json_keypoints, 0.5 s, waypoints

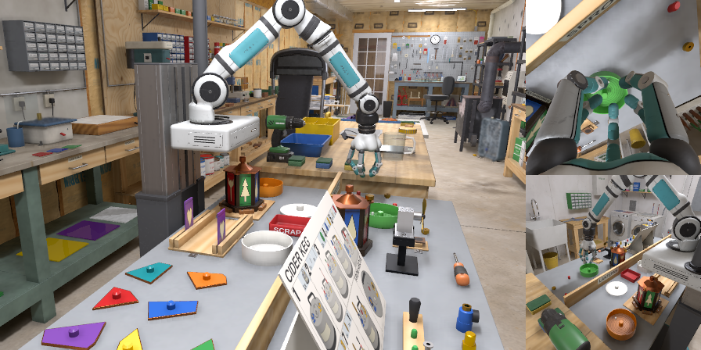R 563 232 166, 2 12 -99, 100 7 3, 38, tips 0 -27 146, 26 -8 146, 16 22 146, -15 22 146, -25 -8 146. Base. Camera 660 -1327 554, -29 92 -26, 95 30 1
{"arm": {"points": [559.7, 218.3, 284.7, 533.8, 230.2, 164.6, 591.4, 234.3, 166.5], "thumb": [0.0, -26.8, 146.3], "index": [25.9, -8.4, 146.0], "middle": [15.9, 22.1, 146.3], "ring": [-15.5, 21.7, 146.3], "little": [-25.3, -8.4, 146.0]}, "base": [0.0, 0.0, 0.000]}

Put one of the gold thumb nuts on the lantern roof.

{"arm": {"points": [605.1, 334.8, 235.3, 584.4, 370.0, 118.8, 635.5, 342.3, 115.9], "thumb": [0.0, -27.7, 146.0], "index": [26.0, -8.5, 146.0], "middle": [16.4, 22.6, 146.4], "ring": [-15.6, 21.7, 146.2], "little": [-25.4, -8.5, 146.1]}}
